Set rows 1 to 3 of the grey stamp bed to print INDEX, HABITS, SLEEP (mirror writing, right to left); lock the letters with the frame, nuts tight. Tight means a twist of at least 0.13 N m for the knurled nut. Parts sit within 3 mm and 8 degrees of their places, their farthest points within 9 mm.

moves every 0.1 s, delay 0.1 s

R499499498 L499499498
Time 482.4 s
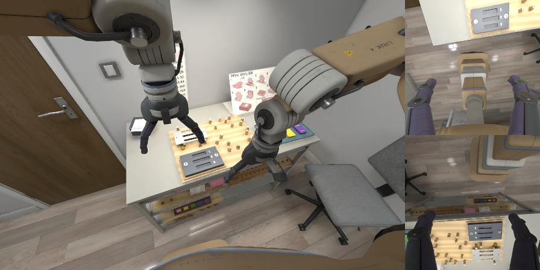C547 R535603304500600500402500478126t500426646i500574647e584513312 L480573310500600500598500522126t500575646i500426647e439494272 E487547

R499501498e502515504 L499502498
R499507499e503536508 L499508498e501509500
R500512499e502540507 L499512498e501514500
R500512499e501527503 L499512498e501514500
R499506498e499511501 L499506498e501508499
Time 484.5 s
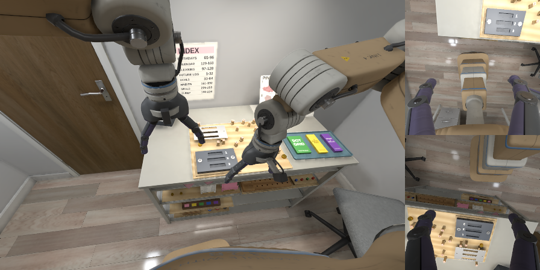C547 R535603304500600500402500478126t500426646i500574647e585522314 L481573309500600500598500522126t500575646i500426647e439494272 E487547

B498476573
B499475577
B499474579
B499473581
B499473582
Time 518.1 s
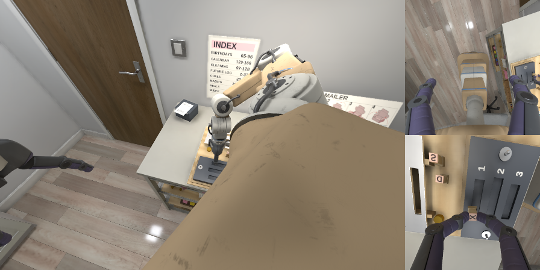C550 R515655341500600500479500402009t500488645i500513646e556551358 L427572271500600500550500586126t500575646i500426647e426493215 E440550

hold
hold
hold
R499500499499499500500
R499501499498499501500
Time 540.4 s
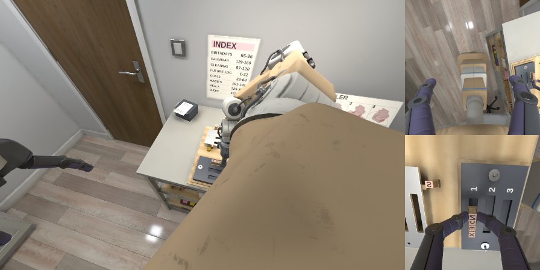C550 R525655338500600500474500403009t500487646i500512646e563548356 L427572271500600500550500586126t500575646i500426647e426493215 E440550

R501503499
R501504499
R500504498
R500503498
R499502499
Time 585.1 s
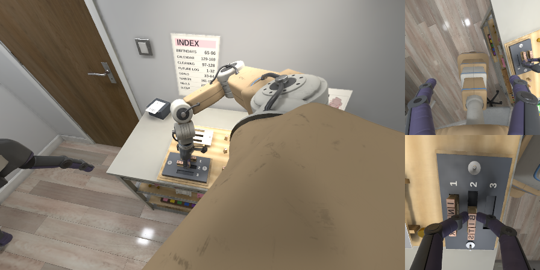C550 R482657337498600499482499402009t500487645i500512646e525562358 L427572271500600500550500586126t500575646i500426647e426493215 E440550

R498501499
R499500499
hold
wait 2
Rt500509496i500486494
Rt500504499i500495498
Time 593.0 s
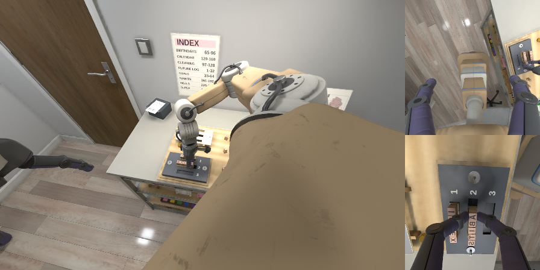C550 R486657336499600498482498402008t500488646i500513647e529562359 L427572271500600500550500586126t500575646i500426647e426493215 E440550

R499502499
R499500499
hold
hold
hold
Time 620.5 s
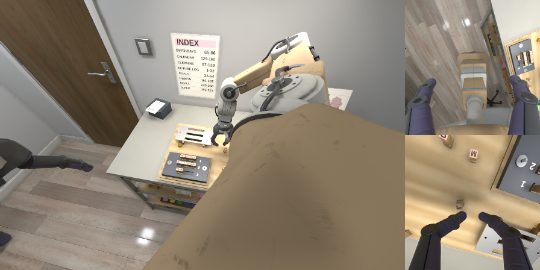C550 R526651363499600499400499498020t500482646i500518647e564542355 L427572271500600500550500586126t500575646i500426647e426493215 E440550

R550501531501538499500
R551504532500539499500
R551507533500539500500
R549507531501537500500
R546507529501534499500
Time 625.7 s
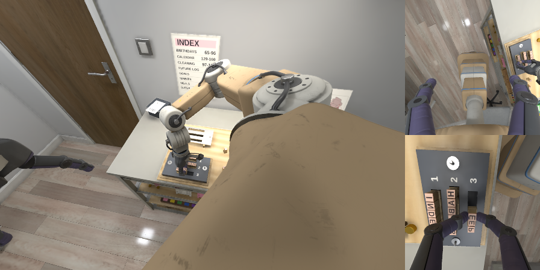C550 R479656328500600500482500402009t500487645i500512646e515560357 L427572271500600500550500586126t500575646i500426647e427493215 E440550

R500503499
R500503499
R499503498
R498502498
hold
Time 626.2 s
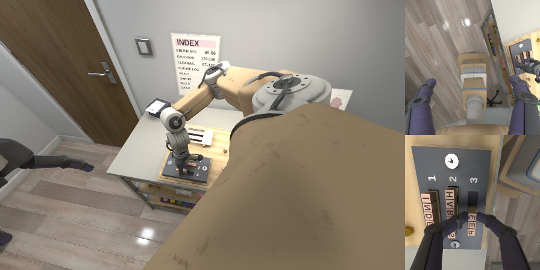C550 R478658328500600499482499402009t500487645i500512646e515562356 L427572271500600500550500586126t500575646i500426647e426493215 E440550

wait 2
Rt500506498i500491497
Rt500499500i500499500
Rt500498500i500502500
Rt500497500i500504500
hold
Ri500502500
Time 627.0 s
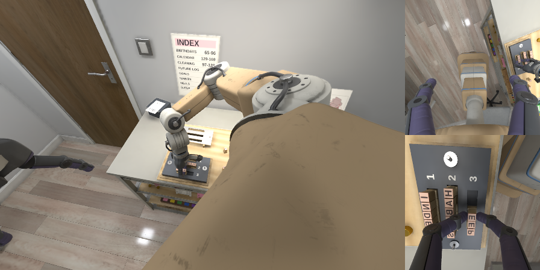C550 R478659328500600499482499402013t500484645i500514646e515562356 L427572271500600500550500586126t500575646i500426647e426493215 E440550

R501498499t500499500i500502500
Ri500502500
R501495499t500499500
R500489499
R502486500500498501500i500501500
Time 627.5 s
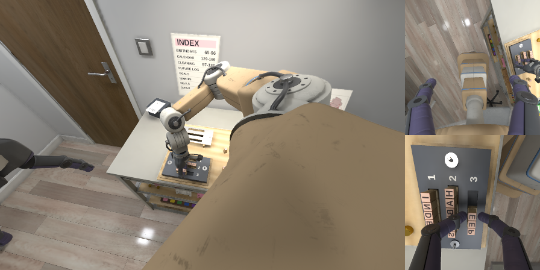C550 R478657328500600499482499402019t500482645i500517646e515562356 L427572271500600500550500586126t500575646i500426647e426493215 E440550

R505486503500494500500t500499500
R513489512500483500500
R525494523500468500500
R535498531500457500500
R541499534501452500500
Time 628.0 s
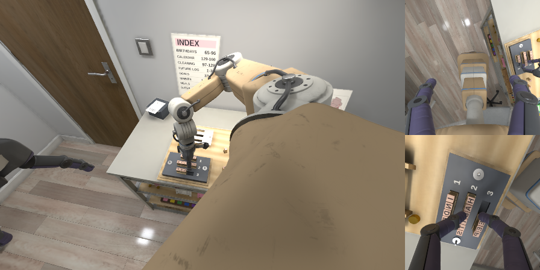C550 R486653336500600499517499402020t500481645i500518646e523557360 L427572271500600500550500586126t500575646i500426647e427493215 E440550

R544499532501449501500
R546500529500447500500
R547502527500447500500
R549504525500448500500
R549505523501450500500
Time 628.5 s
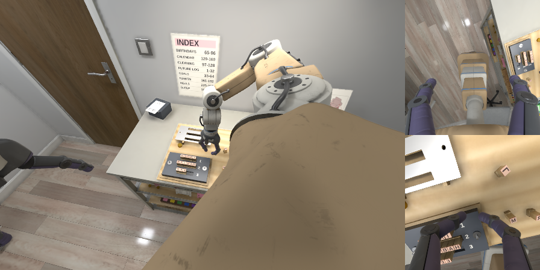C550 R511654353500600499591500458020t500481645i500518646e549549360 L427572271500600500550500586126t500575646i500426647e426493215 E440550

R548506519501451500500
R539504514500460501500
R525502507500475500500
R512501502501488500500
R504499500501496500500
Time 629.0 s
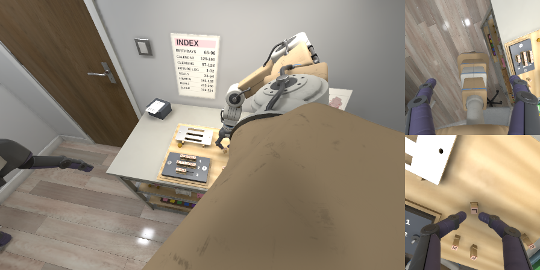C550 R530657361500600500597500525020t500481645i500518646e563543356 L427572271500600500550500586126t500575646i500426647e425493215 E440550

R501498499500499500500
hold
hold
R500501499
R500505499
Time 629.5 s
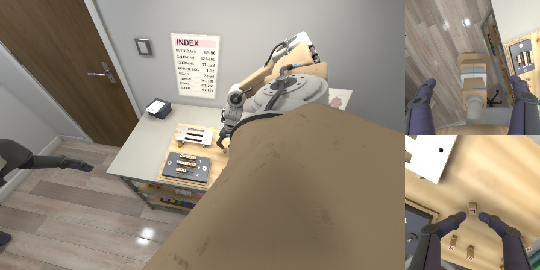C550 R531658362500600500596500527020t500481645i500518646e564543355 L427572271500600500550500586126t500575646i500426647e426493215 E440550

R500508498
R500509498
R501507499
R501504499
hold
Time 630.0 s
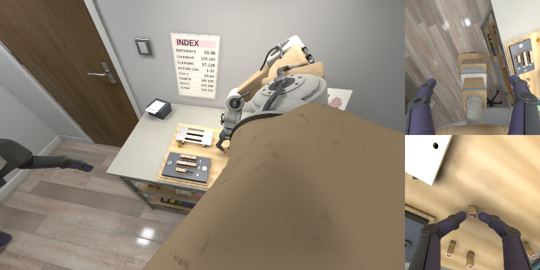C550 R531662361500600500596500527020t500481645i500518646e562545356 L427572271500600500550500586126t500575646i500426647e426493215 E440550

R500499498
hold
hold
Rt500504500i500496500
R500499499
Ri500496500
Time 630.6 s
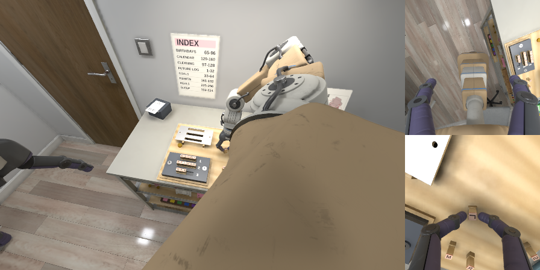C550 R531663361500600500596500527015t500484645i500516646e561546356 L427572271500600500550500586126t500575646i500426647e426493215 E440550

R499498499500501500500t500504500i500496500
R495492497500505500500i500496500
R489483495500511500500t500499500i500499500
R476472490500525500500t500503498i500492496
R461464484501539500500t500509496i500485493
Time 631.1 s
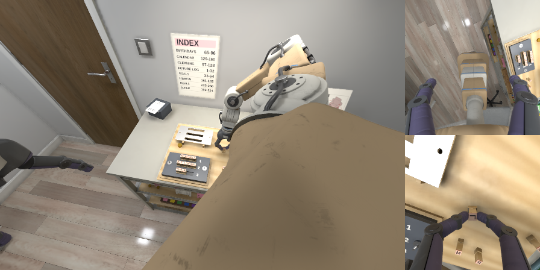C550 R527658360500600500599500513012t500485646i500514647e561545356 L427572271500600500550500586126t500575646i500426647e426493215 E440550

R455470479500547499500t500513495i500482492
R453481476500550499500i500484493e463507512
R454491473500551500500i500483493e455508511
R456496469500553500500
R460498464500553500500
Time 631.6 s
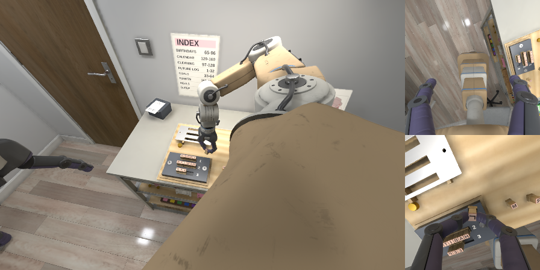C550 R503647348500600500572500431009t500487645i500512646e548547361 L427572271500600500550500586126t500575646i500426647e426493215 E440550

R463499461500553500500
R467499461500549500500
R472500464500544500500
R481508474500531500500
R491516485499517500500e483511494
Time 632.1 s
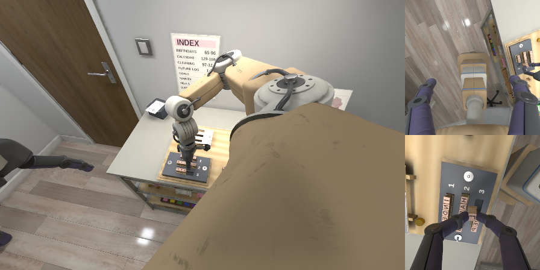C550 R484648329500600501492501400009t500487645i500512646e522555360 L427572271500600500550500586126t500575646i500426647e427493215 E440550

R497515494
R501511498500502501500
R501506499
hold
hold
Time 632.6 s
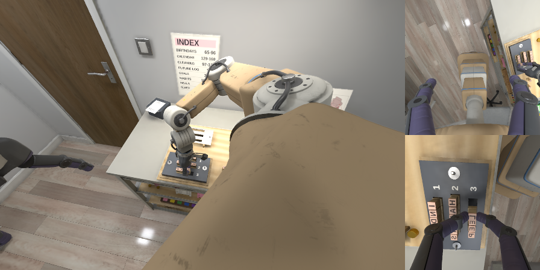C550 R483655327500600500482500402009t500487645i500512646e518559358 L427571271500600500550500586126t500575646i500426647e427493215 E440550

hold
R500499498
R500501498
R500502498
R500503499501500501500
R500504499
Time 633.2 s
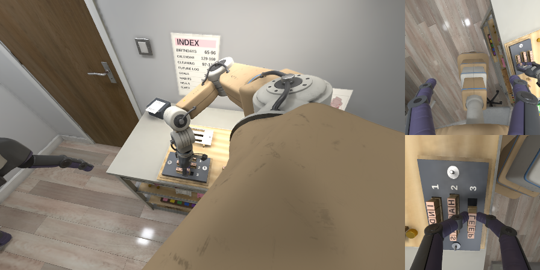C550 R482655327500600500482500402009t500487645i500512646e518559358 L427572271500600500550500586126t500575646i500426647e427493215 E440550

R500503499
R499502499
R498501499
hold
R500499498
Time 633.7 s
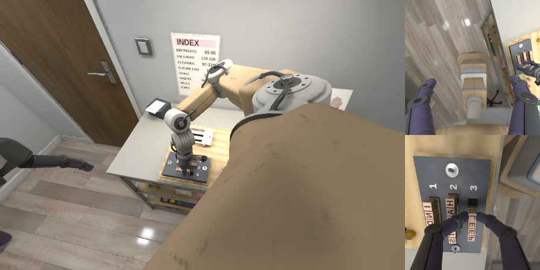C550 R482658327499600501482500402009t500487645i500512646e517561357 L427572271500600500550500586126t500575646i500426647e427493215 E440550

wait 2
Rt500509497i500487495
Rt500503499i500496499
Rt500499500i500501500
Rt500497500i500503500
Rt500497500i500503500
hold
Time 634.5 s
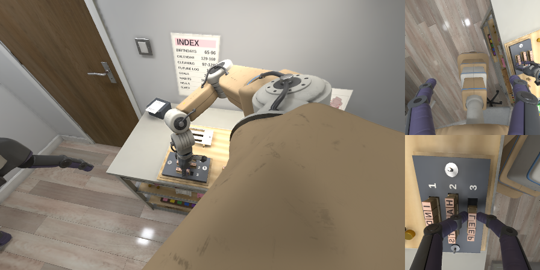C550 R482658327499600501482500402013t500485646i500514646e517561357 L427572271500600500550500586126t500575646i500426647e427493215 E440550

Ri500502500
Rt500499500i500502500
R501497499t500499500i500502500
R501491499500501500500t500499500
R503485502500504500500t500499500
R511483511500514499500
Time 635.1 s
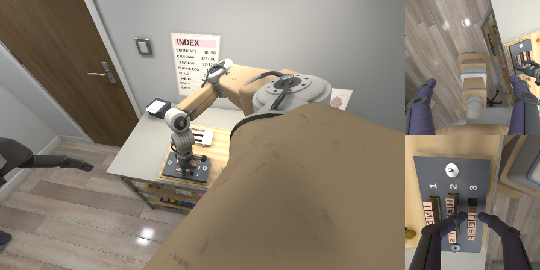C550 R482656327499600500480500402019t500482646i500517646e518559358 L427572271500600500550500586126t500575646i500426647e427493215 E440550

R520484520500526500500i500501500
R531489529500540500500
R539495533499549500500
R542498532500553500500
R543498528500553500500
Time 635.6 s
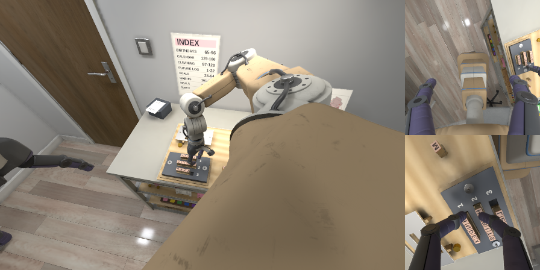C550 R495651340499600500430499428020t500482646i500518646e536554361 L427572271500600500550500586126t500575646i500426647e427493215 E440550

R543498524500553500500
R545499521500554500500
R546499516500554500500
R547498513500554500500
R548498508500554500500
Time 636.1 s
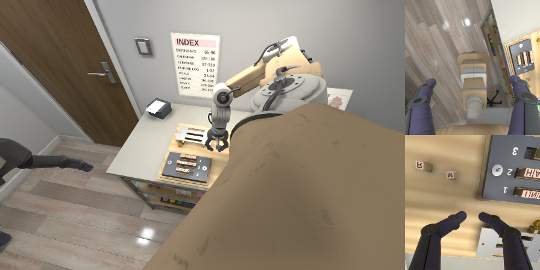C550 R519651353500600500402500521021t500481646i500518646e560545357 L427572271500600500550500586126t500575646i500426647e426493215 E440550

R549498504500554500500
R549500500500552500500e527482485
R550502496500554500500e525485484
R550505492500553500500
R552507488500553500500
